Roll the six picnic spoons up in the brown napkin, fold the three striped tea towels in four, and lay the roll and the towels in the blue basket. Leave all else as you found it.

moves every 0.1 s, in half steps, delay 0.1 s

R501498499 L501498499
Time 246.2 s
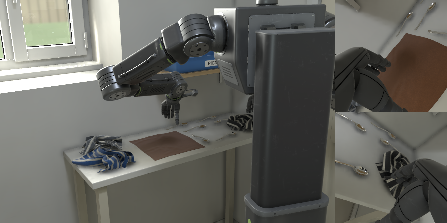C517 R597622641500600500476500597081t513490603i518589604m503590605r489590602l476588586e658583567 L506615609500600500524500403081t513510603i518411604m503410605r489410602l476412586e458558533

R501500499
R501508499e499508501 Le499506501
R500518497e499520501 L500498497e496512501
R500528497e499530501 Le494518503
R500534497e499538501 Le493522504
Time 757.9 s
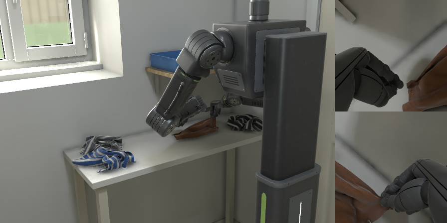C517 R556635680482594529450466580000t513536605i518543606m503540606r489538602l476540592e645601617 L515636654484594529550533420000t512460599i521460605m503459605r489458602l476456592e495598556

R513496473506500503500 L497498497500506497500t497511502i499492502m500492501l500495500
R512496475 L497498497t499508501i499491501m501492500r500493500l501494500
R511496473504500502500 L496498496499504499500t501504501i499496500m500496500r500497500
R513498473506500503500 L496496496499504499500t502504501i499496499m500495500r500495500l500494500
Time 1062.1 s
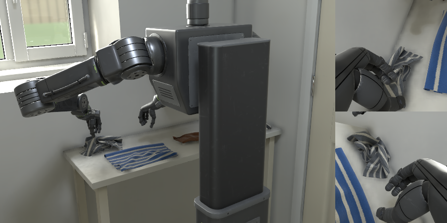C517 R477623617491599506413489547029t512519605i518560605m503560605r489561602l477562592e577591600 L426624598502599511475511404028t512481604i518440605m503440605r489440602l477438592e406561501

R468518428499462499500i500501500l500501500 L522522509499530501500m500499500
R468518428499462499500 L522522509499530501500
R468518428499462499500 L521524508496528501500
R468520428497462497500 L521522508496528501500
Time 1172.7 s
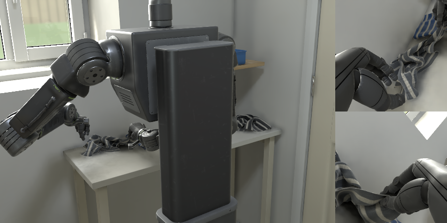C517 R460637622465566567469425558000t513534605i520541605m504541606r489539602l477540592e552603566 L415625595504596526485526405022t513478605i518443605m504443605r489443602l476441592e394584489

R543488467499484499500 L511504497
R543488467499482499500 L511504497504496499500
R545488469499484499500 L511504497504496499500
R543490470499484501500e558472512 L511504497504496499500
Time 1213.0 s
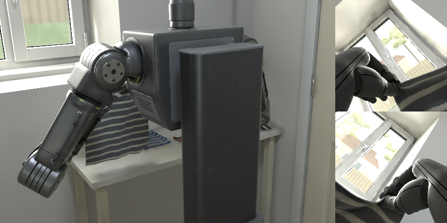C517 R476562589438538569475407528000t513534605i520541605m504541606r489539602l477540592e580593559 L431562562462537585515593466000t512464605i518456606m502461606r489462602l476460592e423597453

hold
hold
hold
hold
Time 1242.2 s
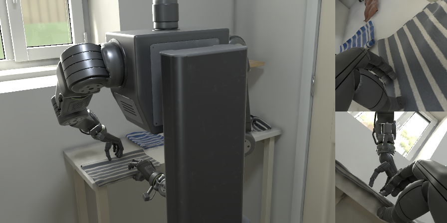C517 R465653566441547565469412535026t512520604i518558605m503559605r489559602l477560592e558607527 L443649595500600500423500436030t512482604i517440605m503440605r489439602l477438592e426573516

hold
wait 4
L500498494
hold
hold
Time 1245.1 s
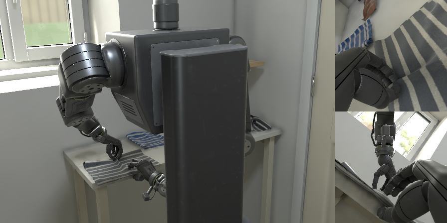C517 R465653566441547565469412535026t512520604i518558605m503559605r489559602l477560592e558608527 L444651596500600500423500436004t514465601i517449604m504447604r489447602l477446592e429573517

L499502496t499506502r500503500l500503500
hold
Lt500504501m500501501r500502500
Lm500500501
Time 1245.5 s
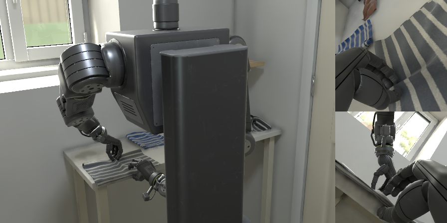C517 R465653566441547565469412535026t512520604i518558605m503559605r489559602l477560592e558607527 L443651595500600500423500436010t513470603i517449604m504447604r489450602l477449592e430573517

Lt500503501i500498501
Lt500504501r500499500l500499500
Lt500505501i500496501m500497501r500495500l500495500
Lt500506501i500495501r500493500l500494500
Lt500506501m500496501r500494500l500494500
Lt500506501i500495501
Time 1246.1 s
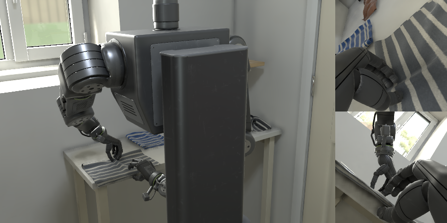C517 R465653566441547565469412535026t512520604i518558605m503559605r489559602l477560592e557608527 L443651595500600500423500436014t513473604i517448605m504447605r489446602l477444592e430573517

Lt499505501i500496501m500498501r501500500l500500499
hold
Lt499501501i500499501m500500501r500502500l500502500
L500502494t500495499i500501500m500501500r500506500l500505500
Lt501487496i500505498m500503499
Lt502481493i500509497m500505498r500505500l500505500
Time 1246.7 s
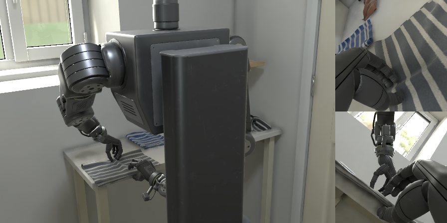C517 R465653566441547565469412535026t512520604i518558605m503559605r489559602l477560592e557608527 L443651595500600500423500436015t513474604i517447605m504446605r489447602l477445592e429573517

hold
Lt501491497
Li500506499m500502500r500501500l500501500
L500502497t501491496i500507498m500502500r500501500l500501500
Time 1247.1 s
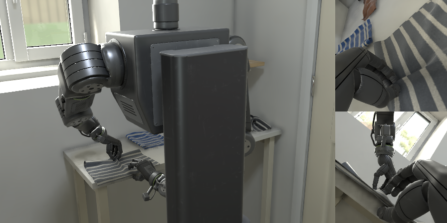C517 R465653566441547565469412535026t512520604i518558605m503559605r489559602l477560592e558608527 L443651595500600500423500436000t514463601i517451604m504450603r490451602l477450592e429574517

Lt501492497i500506498r500502500l500502500
Lt500495499i500505499r500502500
hold
Lt500492497i499506498m500502500r500502500l500501500
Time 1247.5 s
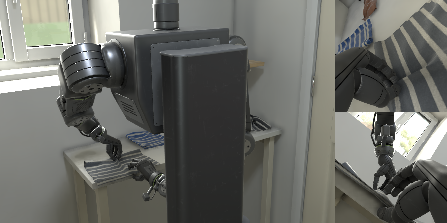C517 R465653566441547565469412535026t512520604i518558605m503559605r489559602l477560592e558607527 L443651595500600500423500436000t514464602i518452604m504451604r490453602l477452592e430573517

Lt501490496i499507498m500503500l500502500
Lt501488495i499508497m500504499
Li499509497
L499502496t501487494r500501500
hold
Lm500503499
Li500510497
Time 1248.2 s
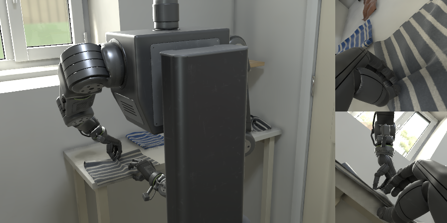C517 R465653566441547565469412535026t512520604i518558605m503559605r489559602l477560592e557608527 L443651595500600500423500436000t513464602i517452604m504453604r489455602l477454592e429573517

hold
Lt502486494m500504499r500501500l500501500
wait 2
Li500511496r500501500l500501500
Lm500504498
Lt501485493
hold
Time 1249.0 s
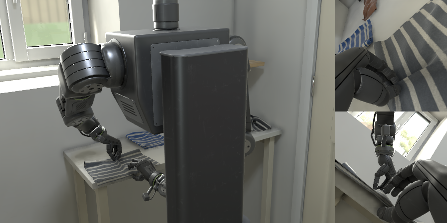C517 R465653566441547565469412535026t512520604i518558605m503559605r489559602l477560592e558608527 L443651595500600500423500436000t514464603i518452605m503454604r489457603l476455592e429573517

hold
hold
R500490500t500501500i500499500m500499500r500499500
R500482500t500502500m500498500r500498500l500499500
R499476499t501506499i500498500
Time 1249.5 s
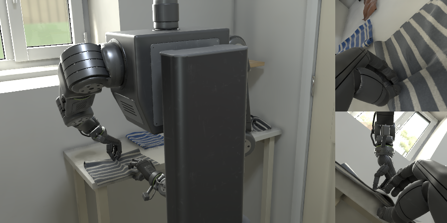C517 R465652566441547565468412535025t512520604i518558605m503558605r489558602l477560592e558607527 L443651596500600500423500436000t514464602i519453605m503454604r489457603l476455592e429573517

R499476499t500502500m500498500l500498500
R499478501t500505499i500498500r500495500l500494500
R498482504t500499500i500499500r500499500l500499500
R496486507
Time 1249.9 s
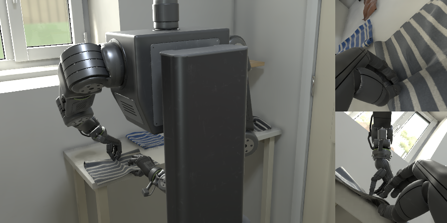C517 R465648566441547565468412535019t513525604i518556605m503556605r489555602l476556592e560607527 L443651595500600500423500436000t513464602i519453605m503454604r489457603l476455592e429573517

R493492510r500501500l500501500
R493496510
R494498508t500501500i500498500m500497500r500498500l500498500
R496500504t500502500i500499500m500499500r500495500l500495500
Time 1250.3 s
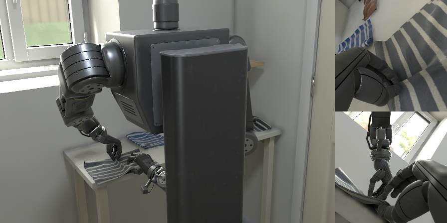C517 R464647568441547565468412535020t513523604i518555605m503556605r489555602l476557592e560607528 L443651596500600500423500436000t513464602i519453605m503454604r489457603l476455592e429573517

R499502501t501508498i500496499m500498499r500495500
R500504497t500503500i500496500m500496500r500497500
R502506496t500502501m500495500r500497500l500497500
R502506496t499500501i500497500
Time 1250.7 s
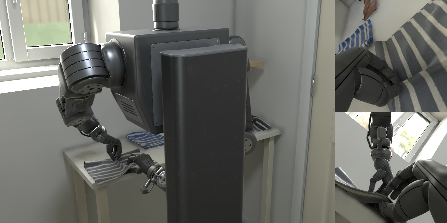C517 R463648568441547565469412535012t513528603i518551605m503552605r489551602l476552592e559607528 L443651596500600500423500436000t513464602i519453605m503454604r489457603l476455592e429573517

R502506496t499503501i500496500m500495500r500495500l500495500
R503506497t500504500i500496500m500495500r500494500l500494500
R503506497t500505500i500496500m500495500r500494500l501494500
Rt500505500i500496500m500495500r500494500l501494500
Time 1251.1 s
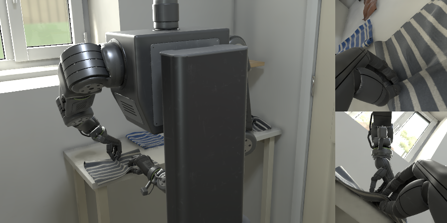C517 R464649568441547565469412535004t513530605i518547605m503546605r489545603l476547592e559607528 L443651596500600500423500436000t513464602i519453605m503454604r489457603l476455592e429573517

Rt500505500i500496500m500495500r500494500l500494500
Rt500506500i500495500m500494500
Rt500508499i500494499m500494499
Rt500504499i500492498
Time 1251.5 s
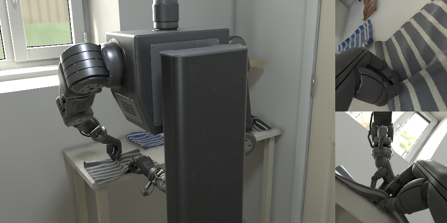C517 R464649568441547565469412535001t513531606i518546606m503543607r489539603l476540592e559607528 L443651596500600500423500436000t513464602i519453605m503454604r489457603l476455592e429573517

Rt501512497i499494498m501494497
Rt502520493i499490496m501492496
Rt503529489i498487495m502490495
Rt503530488i498487494
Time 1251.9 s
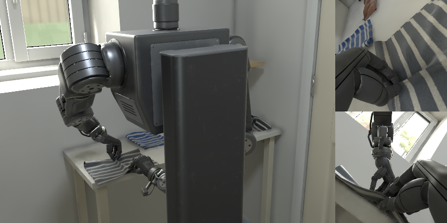C517 R464649568441547565469412535000t512531606i518542605m502543607r489538603l476540592e559607528 L443651596500600500423500436000t513464602i519453605m503454604r489457603l476455592e429573517

R500498497
hold
hold
hold
R500488500503500500500 L500490497
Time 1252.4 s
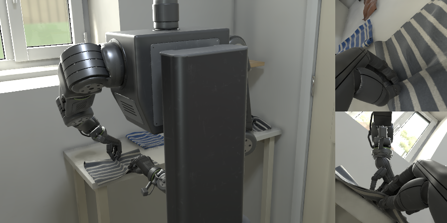C517 R464649568441547565469412535000t514532606i520543606m507544608r489538603l476540592e559607528 L443651596500600500423500436000t513464602i519453605m503454604r489457603l476455592e429573517

R500476500504500502500 L500476497
R499468499 L499464499
R497464497503500503500 L500458497i498510496
R496462498504500504500 L499456499
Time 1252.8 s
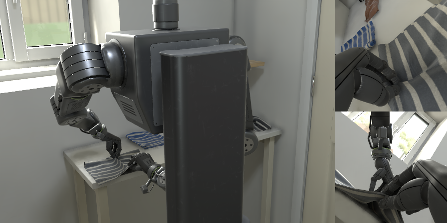C517 R464645568441546566469411534000t514532606i520543606m507544608r489538603l476540592e560607528 L443648596500600500423500436000t513463602i519453605m503454604r489457603l476455592e425573516

R497460500 L497454500
R496458504504500504500 L497452503
R494452505 L497446506
R493448507504500504500 L496444507
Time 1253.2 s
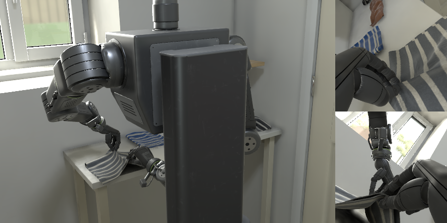C517 R463639568440543567471410532000t514532606i520543606m507545608r489538603l476540592e563606529 L443640596500600500423500436000t512463602i517453605m503454604r489457603l476455592e419569515

R493444507 L494442508
R493444507506500503500 L493442510
R493444507 L493442510e486466508
R493444507506500503500e506498497 L494442508
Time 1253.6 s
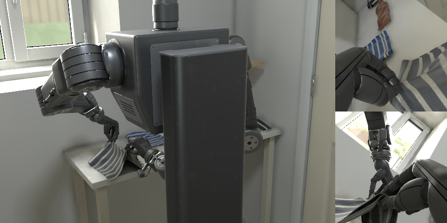C517 R461629570439541568472409530000t514532606i520543606m507545608r489538603l476540592e565605530 L442630598500600500423500436000t512463602i517453605m503454604r489457603l476455592e415565515

R493444507 L494442508
R493444507504500504500 L494442508
R493446507 L494446508
R494462505503500503500 L496460504
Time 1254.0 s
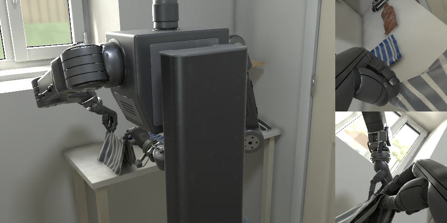C517 R460620572438538569474408528000t514532606i520543606m507545608r489538603l476540592e566605529 L440620600500600500423500436000t512463602i517453605m503454604r489457603l476455592e412559516

L499480501
hold
R500498497
L500498497
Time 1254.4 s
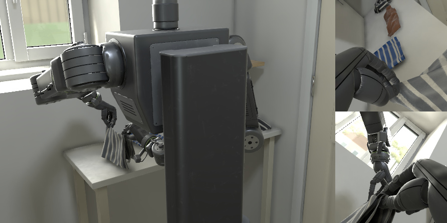C517 R459616572438537569475407528000t514532606i520543606m507545608r489538603l476540592e566605530 L440617601500600500423500436000t512463602i517453605m503454604r489457603l476455592e412557516

hold
hold
hold
hold
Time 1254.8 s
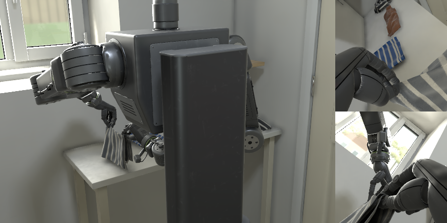C517 R459616572438537569475407528000t514532606i520543606m507545608r489538603l476540592e566605530 L440617601500600500423500436000t512463602i517453605m503454604r489457603l476455592e412557516

hold
hold
hold
hold
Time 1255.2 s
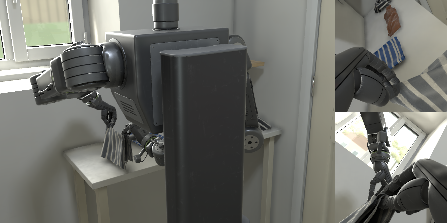C517 R459616572438537569475407528000t514532606i520543606m507545608r489538603l476540592e566605530 L440617601500600500423500436000t512463602i517453605m503454604r489457603l476455592e412557516

hold
hold
hold
hold
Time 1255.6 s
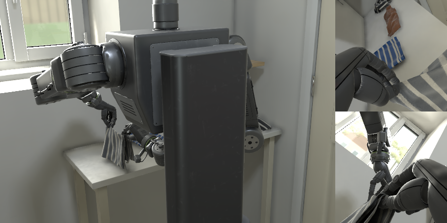C517 R459616572438537569475407528000t514532606i520543606m507545608r489538603l476540592e566605530 L440617601500600500423500436000t512463602i517453605m503454604r489457603l476455592e412557516

hold
hold
hold
hold
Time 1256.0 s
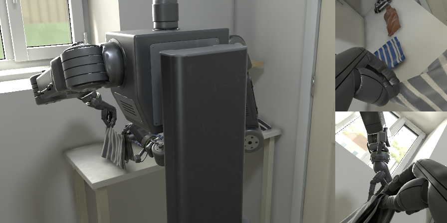C517 R459616572438537569475407528000t514532606i520543606m507545608r489538603l476540592e566605530 L440617601500600500423500436000t512463602i517453605m503454604r489457603l476455592e412557516

hold
hold
hold
hold
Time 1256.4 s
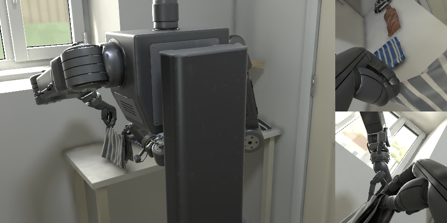C517 R459616572438537569475407528000t514532606i520543606m507545608r489538603l476540592e566605530 L440617601500600500423500436000t512463602i517453605m503454604r489457603l476455592e412557516

hold
hold
hold
hold
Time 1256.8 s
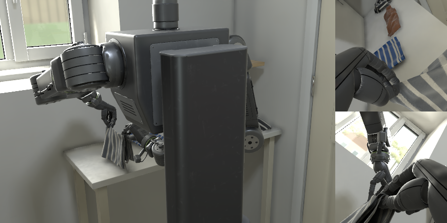C517 R459616572438537569475407528000t514532606i520543606m507545608r489538603l476540592e566605530 L440617601500600500423500436000t512463602i517453605m503454604r489457603l476455592e412557516

hold
hold
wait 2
R515500508 L518500508
R532502516 L533500518
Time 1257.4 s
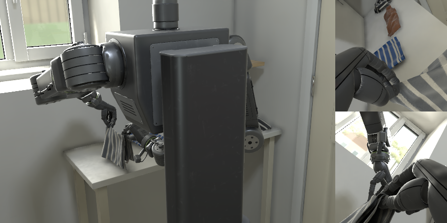C517 R459616572438537569475407528000t514532606i520543606m507545608r489538603l476540592e566605530 L440617601500600500423500436000t512463602i517453605m503454604r489457603l476455592e412557516

R546504525 L546502525
R549504528 L549502528
R545504527 L546502525
R536504521 L538502519
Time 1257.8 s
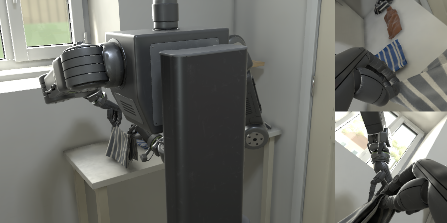C517 R466617576438537569475407528000t514532606i520543606m507545608r489538603l476540592e571602532 L446617605500600500423500436000t512463602i517453605m503454604r489457603l476455592e418557520

R521508510499500499500 L521506510
R504510499497500497500 L506510500501498501500
R486512488496500496500 L488512490
R472514482495500494500 L474514481
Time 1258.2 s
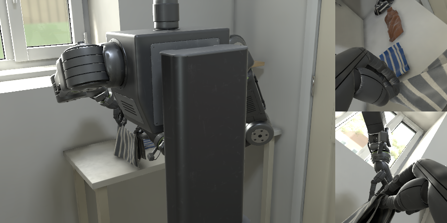C517 R470618579438538569474408528000t514532606i520543606m507545608r489538603l476540592e575600534 L451619608500600500423500436000t512463602i517453605m503454604r489457603l476455592e425558523

R464514476495500494500 L465516475501500499500
R460516475495500494500 L460516472
R460514472496500496500 L458514471503498497500e460510478
R460512472496500496500 L458512471e460506475
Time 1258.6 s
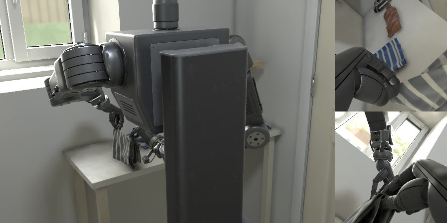C517 R465621576440542567471409531000t514532606i520543606m507545608r489538603l476540592e570603531 L446621605500600500424500435000t512463602i517453605m503454604r489457603l476455592e420560520

R460512472494500497500 L458512471503498497500
R458514473493500496500 L458512471502498496500
R458514473 L460514472502498496500
R460516472496500496500 L461516473503496494500
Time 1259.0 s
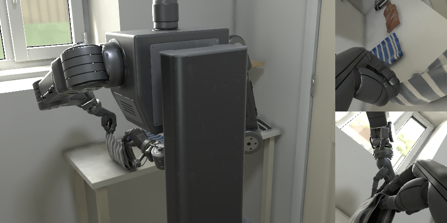C517 R458624571441546566470411534000t514532606i520543606m507545608r489538603l476540592e564606528 L439624600501600502425502434000t512463602i517453605m503454604r489457603l476455592e413561515

R461516473496500496500 L463518475504496496500
R461518473496500496500 L464520474506496495500
R463520475496498496500 L464520474506494495500
R463522475496498496500 L465520475506494495500
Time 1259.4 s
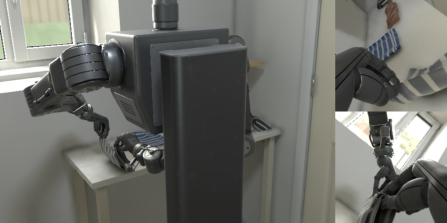C517 R451627567442549565468413536000t514532606i520543606m507544608r489538603l476540592e557608525 L432627596504600504426506433000t512463602i517453605m503454604r489457603l476455592e408564510

R464522476496500496500 L467522476506494495500
R464524476496500496500 L468524478506496495500
R467526476496500496500 L468526478504494493500
R467528476494500497500 L471528478506494495500
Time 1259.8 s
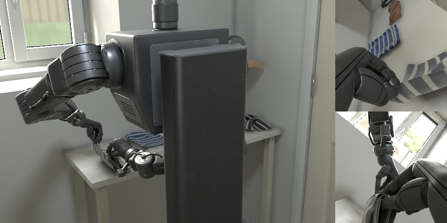C517 R444631563443552564465414538000t514532606i520543606m507544608r489538603l476540592e551609523 L426631592508599508429511431000t512463602i517453605m503454604r489457603l476455592e405568504

R468528478494500497500 L471528478507494493500
R469530479493500496500 L472530479507494493500
R471530481 L474530481507494493500
R474530481496500496500 L475530482506494495500
